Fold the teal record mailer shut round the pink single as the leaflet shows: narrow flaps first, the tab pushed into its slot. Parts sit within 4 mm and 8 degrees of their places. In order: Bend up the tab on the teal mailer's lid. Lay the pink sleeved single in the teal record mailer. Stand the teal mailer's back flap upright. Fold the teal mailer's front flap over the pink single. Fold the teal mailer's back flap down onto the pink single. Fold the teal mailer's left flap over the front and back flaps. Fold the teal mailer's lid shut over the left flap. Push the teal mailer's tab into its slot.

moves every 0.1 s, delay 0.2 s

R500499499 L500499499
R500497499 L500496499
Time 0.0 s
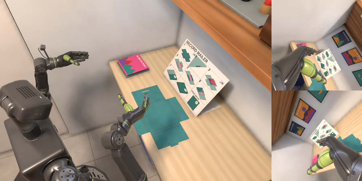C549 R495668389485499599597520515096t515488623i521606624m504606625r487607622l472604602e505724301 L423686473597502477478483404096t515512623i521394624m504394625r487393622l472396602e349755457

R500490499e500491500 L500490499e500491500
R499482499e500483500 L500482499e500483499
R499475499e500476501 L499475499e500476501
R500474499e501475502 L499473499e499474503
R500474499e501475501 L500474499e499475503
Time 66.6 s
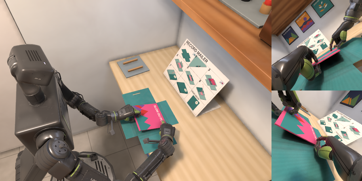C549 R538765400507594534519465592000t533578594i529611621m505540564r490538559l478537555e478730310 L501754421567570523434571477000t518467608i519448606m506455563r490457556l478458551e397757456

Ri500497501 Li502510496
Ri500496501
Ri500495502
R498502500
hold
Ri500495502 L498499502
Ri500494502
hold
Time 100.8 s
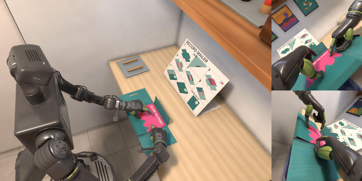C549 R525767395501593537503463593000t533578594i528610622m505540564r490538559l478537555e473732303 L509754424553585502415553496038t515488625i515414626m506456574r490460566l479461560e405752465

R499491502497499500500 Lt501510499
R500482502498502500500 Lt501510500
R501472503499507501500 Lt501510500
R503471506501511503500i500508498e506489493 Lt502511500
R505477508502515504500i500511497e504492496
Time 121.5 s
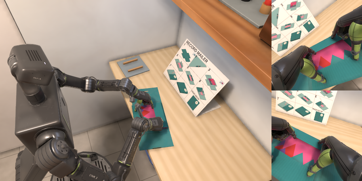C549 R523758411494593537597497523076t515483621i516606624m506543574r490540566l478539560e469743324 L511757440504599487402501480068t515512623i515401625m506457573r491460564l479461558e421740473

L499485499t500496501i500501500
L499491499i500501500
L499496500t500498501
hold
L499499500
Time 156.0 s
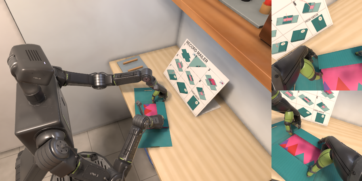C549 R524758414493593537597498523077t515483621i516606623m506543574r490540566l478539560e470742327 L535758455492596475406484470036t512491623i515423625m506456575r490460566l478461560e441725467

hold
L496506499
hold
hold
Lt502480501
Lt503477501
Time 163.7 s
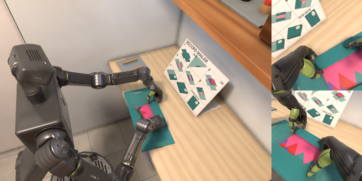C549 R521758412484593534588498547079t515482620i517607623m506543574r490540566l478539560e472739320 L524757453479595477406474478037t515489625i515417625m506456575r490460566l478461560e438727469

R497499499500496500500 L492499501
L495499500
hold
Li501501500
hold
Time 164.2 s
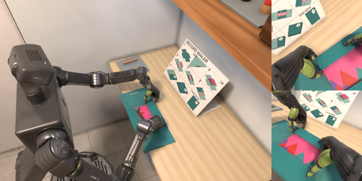C549 R520758412482593533585498552079t515482620i517607623m506543574r490540566l478539560e473739319 L521757454479595477406474478036t515489625i514418626m506456575r490460566l478461560e436728471

Li501501499
L500497500
L502494501
R499499500 L501491502
R499498500 L499491503i500499501
L498490504
R499498500 L497490504
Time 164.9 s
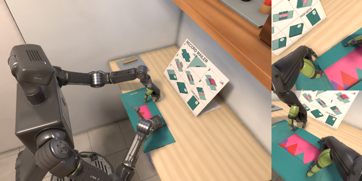C549 R520758412482593533585498552079t515482620i517607623m506543574r490540566l478539560e473739319 L521755455479595477406474478036t515489625i515419625m506456575r490460566l478461560e437727472

hold
L499497501
hold
hold
L495499494502499496500
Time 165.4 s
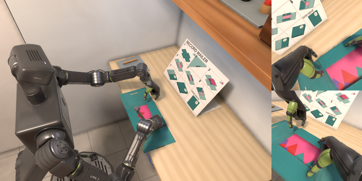C549 R520758412482593533585498552079t515482620i517607623m506543574r490540566l478539560e473739319 L521752456479595477406474478036t515489625i515418626m506456575r490460566l478461560e437726473

L492498489503499491500
L491498486503500490500
L491499487503500490500
L493501489504500492500
L494503491503500493500
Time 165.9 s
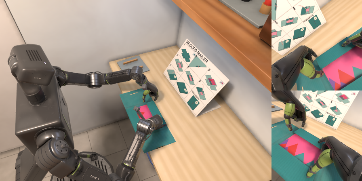C549 R520758412482593533585498552079t515481620i517607623m506543574r490540566l478539560e473739319 L519751452490598481404486477036t515489625i515418626m506456575r490460566l478461560e432731473

L495504493503501494500
L496506494502500496500
L498505497501500498500
L499504498
L500503500
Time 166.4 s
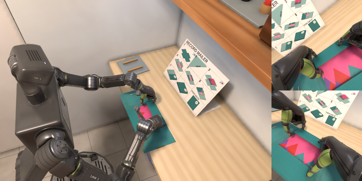C549 R520758412482593533585498552079t515481620i517607623m506543574r490540566l478539560e473739320 L517754448501599486403498476036t515489625i515418626m506456575r490460566l478461560e426736473

L501503500
L501502501
L501501501
L502502501
L503503501
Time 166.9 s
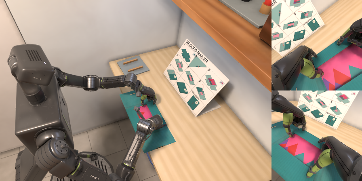C549 R520758412482593533585498552079t515481620i517607623m506543574r490540566l478539560e473739320 L517756448501599486403498477036t515489625i515419626m506456575r490460566l478461560e425737473

L503504501i499496500
L502504501
L502504502i499492500
L502503502i499491500
hold
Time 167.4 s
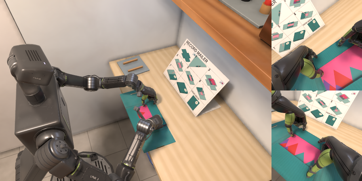C549 R520758412482593533585498552079t515481620i517607623m506543574r490540566l478539560e473739320 L519756448502599486403499477034t515489625i515423625m506456575r490460566l478461560e426737472

Li499490500
hold
Li499490500
hold
Li500492499
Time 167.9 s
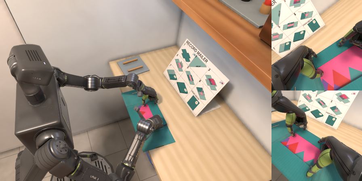C549 R520758412482593533586498552079t516481620i517607623m506543574r490540566l478539560e473739320 L520756449502599486403499477036t515489625i515419625m506456575r490460566l478461560e427736472

Li500494499
L499504501
L499505501
L499506500i500497501
L499507501
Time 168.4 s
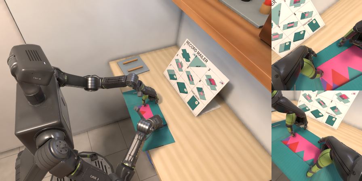C549 R520758412482593533585498552079t516481620i517607623m506543574r490540566l478539560e473739320 L520757449502599486403499477038t515489625i515415624m506456575r490460566l478461560e427736472

Li500498501
L500508501
hold
L500508501
L500508501
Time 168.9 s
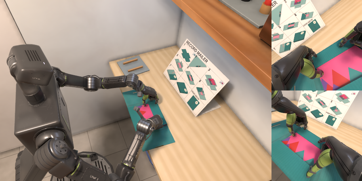C549 R520758412482593533586498552079t516481620i517607623m506543574r490540566l478539560e473739320 L520757449504599486403500477036t515489625i515418625m506456575r490460566l478461560e426736472

L501508501
hold
L501509501
Li500492501
Li500490501
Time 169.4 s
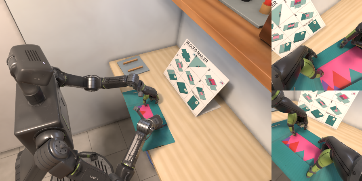C549 R520758412482593533585498552079t515481620i517607623m506543574r490540566l478539560e473739320 L521757449504599486403500477035t515489625i515421625m506456575r490460566l478461560e427736472

hold
Li500488500
Li500487500
hold
Li500488499
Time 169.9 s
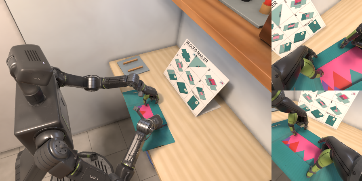C549 R520758412482593533585498552079t515481620i517607623m506543574r490540566l478539560e473739320 L522756449504599486403501477035t515489625i515421626m506456575r490460566l478461560e427736472

Li500489499
hold
Li500494500
L498506500i500496500
Li500499500
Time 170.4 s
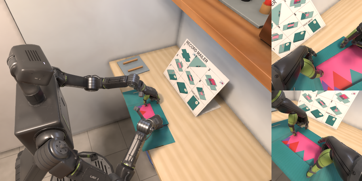C549 R520758412482593533585498552079t516481620i517607623m506543574r490540566l478539560e473739320 L522757449503599486403500477039t515489625i515411625m506456575r490460566l478461560e427736472

Li500500501
Li500502501
Li500503501
Li501504500
Li501505500
Li501506500
Li500507500
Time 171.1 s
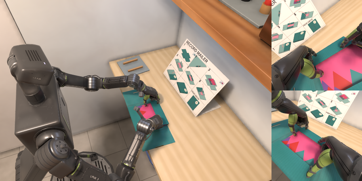C549 R520758412482593533586498552079t516481620i517607623m506543574r490540566l478539560e473739320 L522757449503599486403500477039t515489625i515412626m506456575r490460566l478461560e427736472

Li500507500
hold
Li500507500
hold
Li500507501
